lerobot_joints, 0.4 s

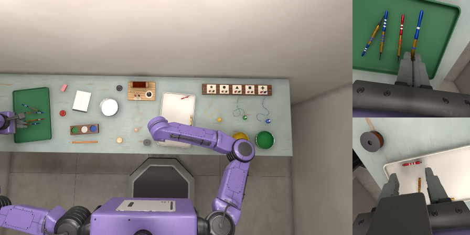R joints 68 27 100 110 -68 -118 37, 410 -30 61, 0 0 -100, 99 -13 0, 52. L joints 99 87 70 75 66 96 -124, 429 632 70, 0 -2 -100, -99 -13 0, 6. Torso joints 724. Base. Camera 341 -89 1169, 13 -1 -99, 2 -100 1
{"right_j1.pos": 68.3, "right_j2.pos": 27.4, "right_j3.pos": 99.9, "right_j4.pos": 109.8, "right_j5.pos": -68.2, "right_j6.pos": -118.3, "right_j7.pos": 37.0, "right_grip.pos": 56, "left_j1.pos": 99.2, "left_j2.pos": 87.2, "left_j3.pos": 70.2, "left_j4.pos": 74.8, "left_j5.pos": 65.6, "left_j6.pos": 95.7, "left_j7.pos": -124.3, "left_grip.pos": 6, "t1.pos": 724.0, "forward.pos": 0.0, "left.pos": 0.0, "turn_left.pos": 0.0}

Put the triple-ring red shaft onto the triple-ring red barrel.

{"right_j1.pos": 68.3, "right_j2.pos": 27.4, "right_j3.pos": 99.9, "right_j4.pos": 109.8, "right_j5.pos": -68.1, "right_j6.pos": -118.3, "right_j7.pos": 37.0, "right_grip.pos": 56, "left_j1.pos": 98.2, "left_j2.pos": 86.1, "left_j3.pos": 69.2, "left_j4.pos": 72.8, "left_j5.pos": 65.6, "left_j6.pos": 93.2, "left_j7.pos": -123.1, "left_grip.pos": 0, "t1.pos": 724.0, "forward.pos": 0.0, "left.pos": 0.0, "turn_left.pos": 0.0}
